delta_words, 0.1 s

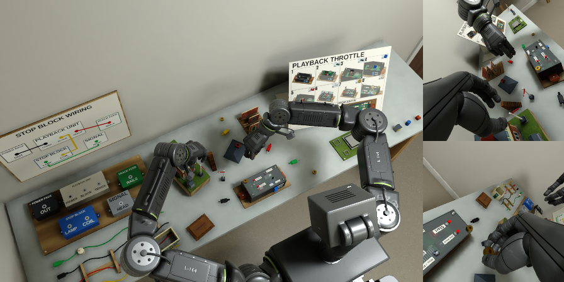R 174 1254 644, 0 100 0, -79 0 -61, 8, tips 12 28 104, 20 49 105, 5 49 105, -9 35 47, -18 35 43. L -28 1174 573, 0 100 0, -70 0 -72, 24, tips 13 -21 104, 20 -57 105, 6 -57 105, -8 -33 56, -18 -33 50. Base. Camera 2256, 2 87 49, 100 -2 0

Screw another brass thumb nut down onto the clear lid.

R right 0 close 8t501511496i499494498m500494498r500500500l500500500 L right 0 open 1t500500500i500501500m500499500r500500500l500500500 B499500437
